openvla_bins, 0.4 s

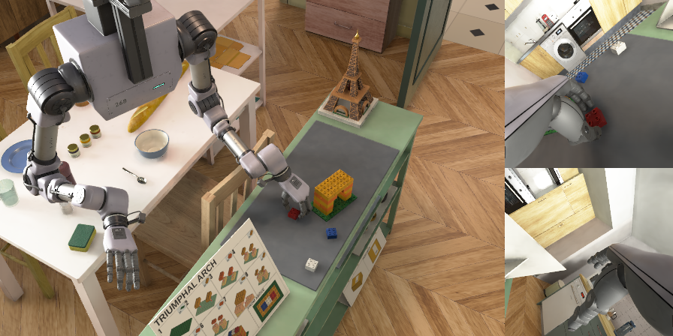R -324 289 1467, -2 100 3, 45 4 -89, 96, tips 15 -12 123, 26 105 124, 5 106 125, -16 106 122, -40 102 103. L 146 147 1969, 3 69 72, -84 -38 39, 39, tips 15 -20 124, 23 -74 125, 5 -75 125, -11 -40 66, -27 -37 60. Base. Camera 2356, -3 -69 -72

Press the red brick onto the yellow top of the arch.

128 128 128 128 128 128 255 128 128 128 128 128 128 128 128 128 128 128 128 128 128 128 128 130 131 128 128 128 73 128 124 128 128 133 128 128 133 128 128 128 128 128 128 128 128 128 128
